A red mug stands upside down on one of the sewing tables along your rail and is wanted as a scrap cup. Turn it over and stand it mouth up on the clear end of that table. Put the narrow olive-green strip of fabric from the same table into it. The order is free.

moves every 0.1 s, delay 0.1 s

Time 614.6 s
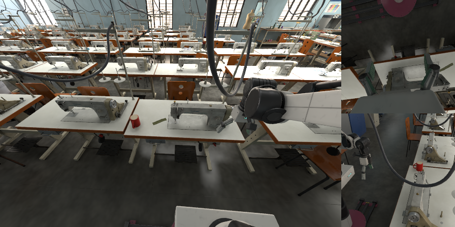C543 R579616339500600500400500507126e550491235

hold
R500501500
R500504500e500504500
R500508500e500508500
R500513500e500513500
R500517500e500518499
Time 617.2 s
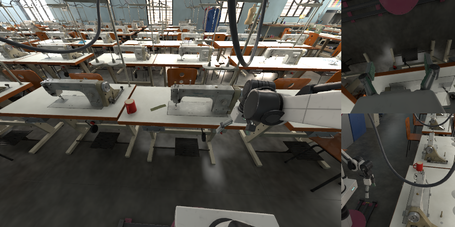C543 R579617339500600500400500507126e551491236

R500529500e500530500
R500531500e500530500
R500531500e500530501
R500530500e500530500
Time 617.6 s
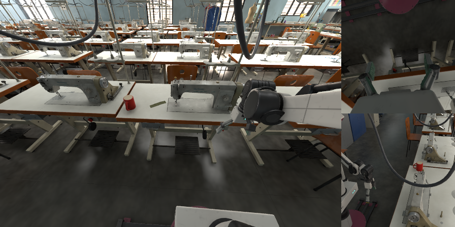C543 R579618339500600500400500507126e551491237

R500529500e500530499
R500530500e500530500
R500530500e500530500
R500531500e500530500
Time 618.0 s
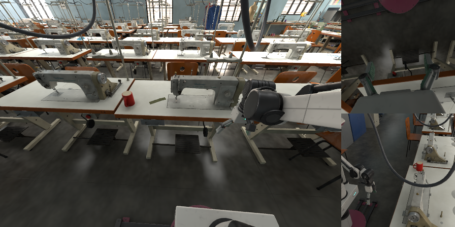C543 R579618339500600500400500507126e551491237

R500530500e500530500
R500529500e500530499
R500529500e500530499
R500529500e500530499
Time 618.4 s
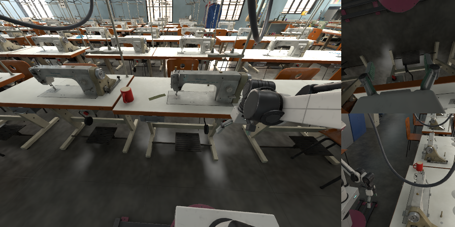C543 R579617339500600500400500507126e551490237

R500529500e500530499
R500527500e499530498
R500524500e499530495
R500520500e499525496
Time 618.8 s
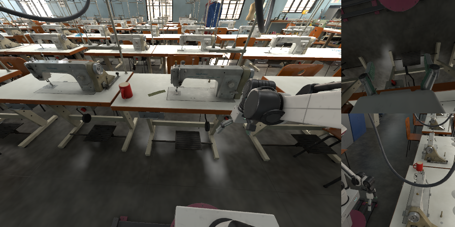C543 R579617339500600500400500507126e551491236

R500515500e499519497
R500509500
hold
hold
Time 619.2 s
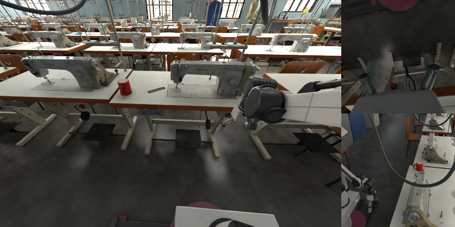C543 R579616339500600500400500507126e550491235

hold
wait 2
B500506500
B500516500
B499529500
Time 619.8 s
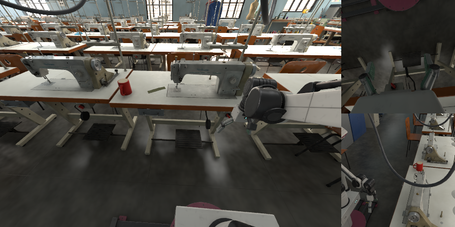C543 R578616339500600500400500507126e550491235

B499540500
B500549501
B499557501
B498563501
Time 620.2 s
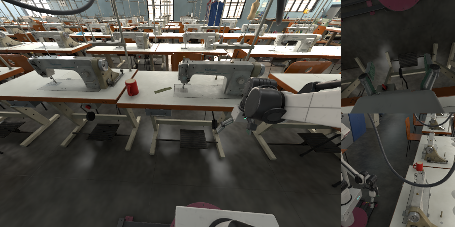C543 R579616339500600500400500507126e547491235

B499568500
B500570500
B499569500
B499567501
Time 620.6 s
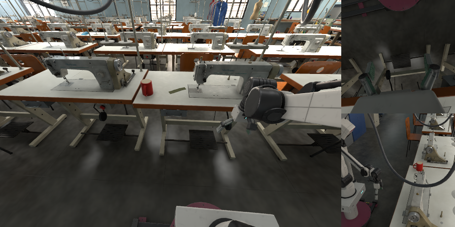C543 R579616339500600500400500507126e550491235

B499562501
B499556501
B499548500
B500538500
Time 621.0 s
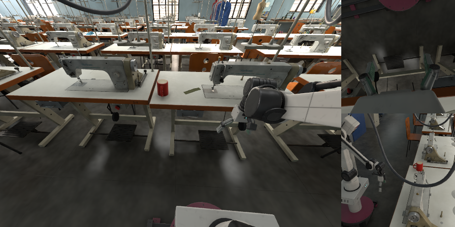C543 R579616339500600500400500507126e548491235

B500527500
B500515500
hold
hold
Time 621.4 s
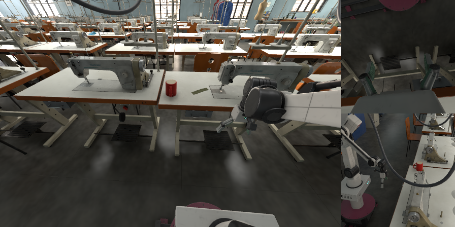C543 R579616339500600500400500507126e551491235

hold
hold
hold
R496498504501495496500
R490496508502488492500
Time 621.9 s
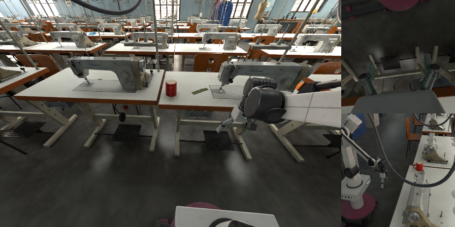C543 R579616339500600500400500507126e550491235

R482493514504479485500
R476490519506471479500
R470488523507466475500
R466487527508462473500
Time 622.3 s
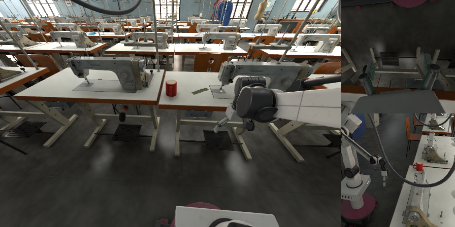C543 R574614343515599506402516486126e550491231

R463486530507461472500
R460485531506461472500
R458485533505461471500
R457485534504462471500
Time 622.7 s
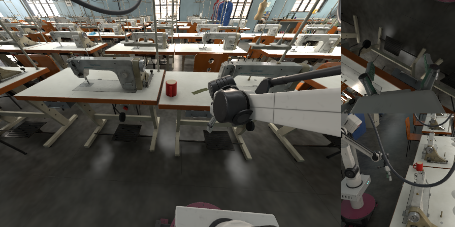C543 R562609352538590523424544452126e552491231

R457485535504462470500
R456486536503462470500
R456487535503463469500
R456488536503463468500
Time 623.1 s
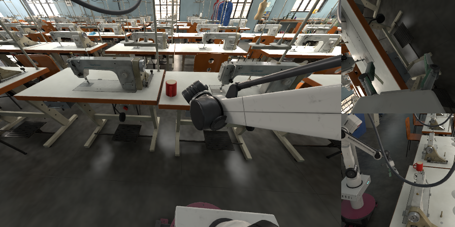C543 R549605363550574544467564431126e551491239

R456488536503464467500
R456489536502464467500
R456490537502465466500
R456491537502466465500
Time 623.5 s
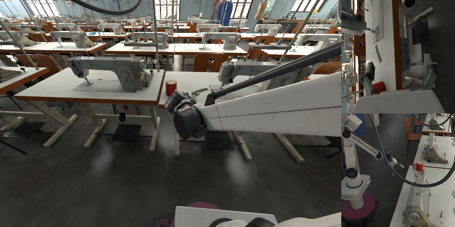C543 R536601374552555566518568429126e545492249

R457492537503467465500
R457493536504468464500
R458495536505468464500
R458496536505469463500
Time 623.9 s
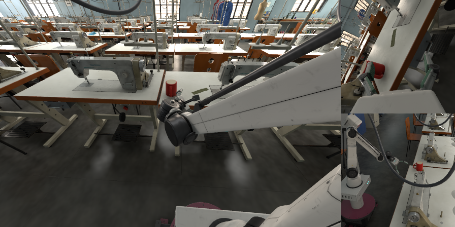C543 R524599384544537582559557443126e540494257

R458497537506469462500
R458499537506471462500
R458501538506473465500
R460502537506477469500
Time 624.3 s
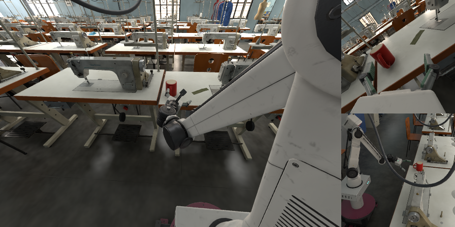C543 R511598395526518595591528470126e533497269

R469502529505483478500
R480502520503489486500
R490501510
hold
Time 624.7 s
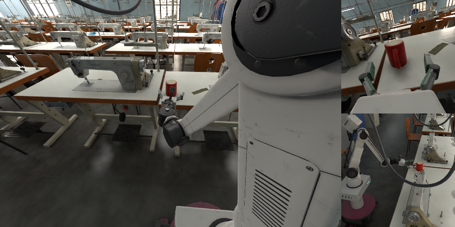C543 R501599405508508599600501491126e529502280

hold
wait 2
R500500500
R500501505
R501503514
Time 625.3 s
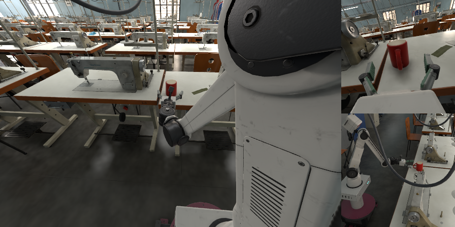C543 R500599406507507599600500493126e529502280

R503505526500499500500
R505507538
R505508544500499500479
R504507543
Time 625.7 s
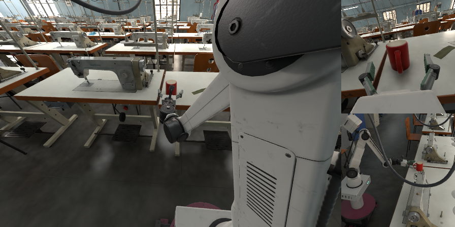C543 R501600414506507600600500494126e528505286

R503505537
R502503528
R502502519
R501501511
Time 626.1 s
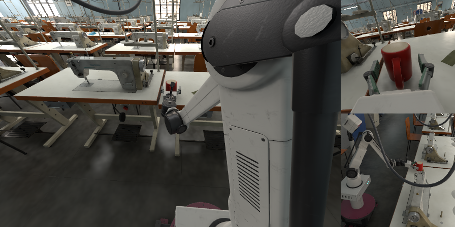C543 R502602425506507600600500494105e528508292

hold
hold
R500500501500500500460
R500500500500500500460
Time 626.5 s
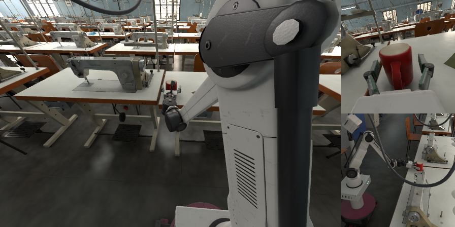C543 R502602427506507600600500494105e528509293

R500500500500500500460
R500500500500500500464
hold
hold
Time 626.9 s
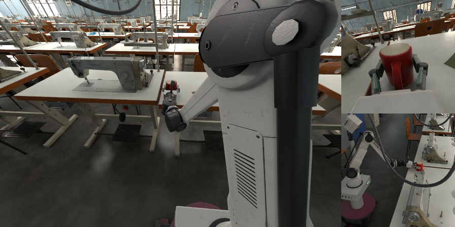C543 R502602427506507600600500494075e528509293

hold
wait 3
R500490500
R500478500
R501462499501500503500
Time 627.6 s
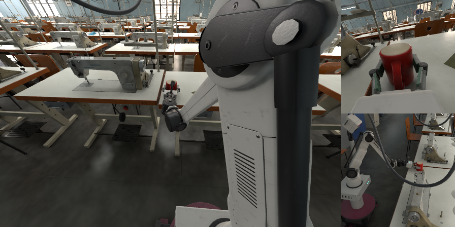C543 R502601427506508600600500494074e529508291

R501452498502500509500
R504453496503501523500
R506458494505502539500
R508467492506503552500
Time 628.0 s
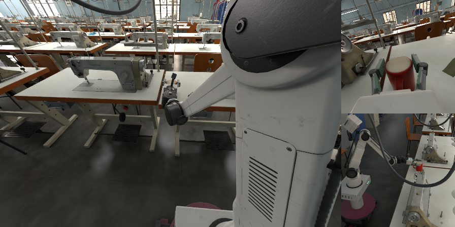C543 R502588427506507600599513493076e533502281

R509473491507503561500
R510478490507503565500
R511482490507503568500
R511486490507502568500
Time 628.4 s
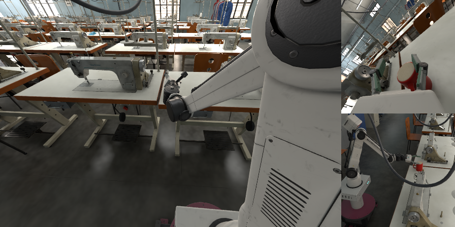C543 R505579424506504600572569493076e536499275

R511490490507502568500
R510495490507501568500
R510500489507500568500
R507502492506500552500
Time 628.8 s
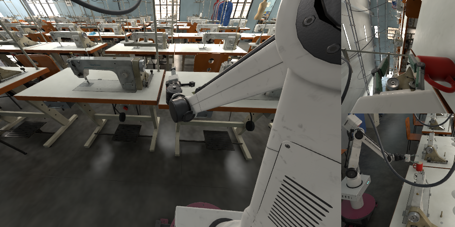C543 R508576421506501600508600499060e538498272

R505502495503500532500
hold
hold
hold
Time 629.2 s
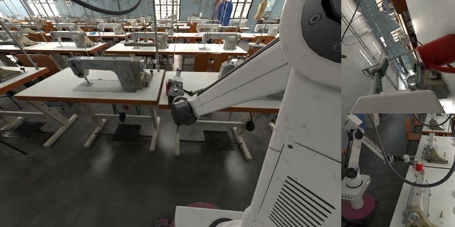C543 R510576419506499600472596503060e538498272

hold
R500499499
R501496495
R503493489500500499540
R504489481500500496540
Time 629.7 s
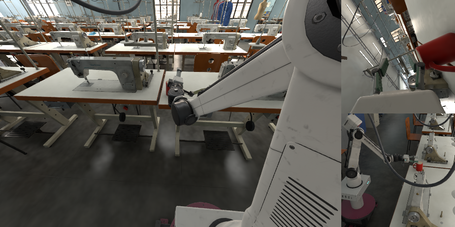C543 R510576419506499600472596502060e538497271

R503487476499500490540
R499490474498499477540
R493497477497499464540
R488504480496498451500
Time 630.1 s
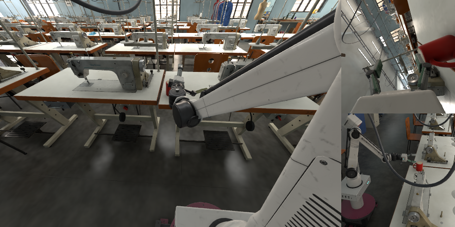C543 R511573412505500600485599501107e541495263

R485508483495498444500
R484510484495498439500
R483511484495498438500
R483512485495498437500
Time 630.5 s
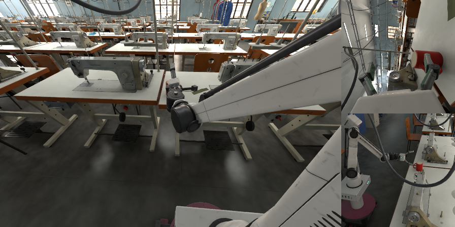C543 R506575406504502600542591497126e541494261

R484514486494498439500
R486519490495499444500
R490526494495499451500
R494535500496499459500
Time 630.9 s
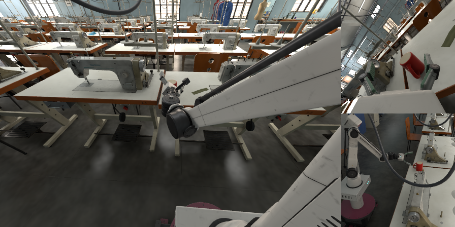C543 R502579402505505600588548494126e538495263

R498542505497499465500
R499543507497499471500
R500540508497499476500
R500529505498500484500
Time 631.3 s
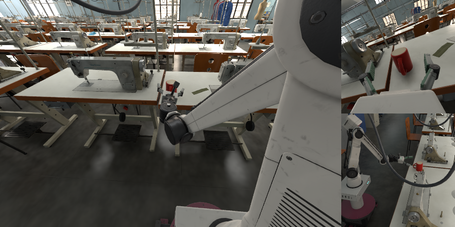C543 R501590403505506600599515494126e533498271

R500519504498500490500
R500509502499500495500
hold
hold
